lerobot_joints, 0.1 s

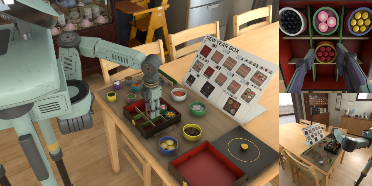R joints -88 106 88 131 76 82 -55, 561 132 771, 0 0 -100, 23 -97 0, 45. Torso joints 545. Base. Camera 241 -670 1523, 25 76 -60, 94 -34 -3
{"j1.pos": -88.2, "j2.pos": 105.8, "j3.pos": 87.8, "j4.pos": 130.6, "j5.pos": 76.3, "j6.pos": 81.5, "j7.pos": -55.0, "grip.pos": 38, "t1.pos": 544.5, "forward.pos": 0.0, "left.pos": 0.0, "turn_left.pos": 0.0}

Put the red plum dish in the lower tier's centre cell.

{"j1.pos": -88.2, "j2.pos": 105.8, "j3.pos": 87.8, "j4.pos": 130.7, "j5.pos": 76.3, "j6.pos": 81.5, "j7.pos": -55.0, "grip.pos": 50, "t1.pos": 544.4, "forward.pos": 0.0, "left.pos": 0.0, "turn_left.pos": 0.0}
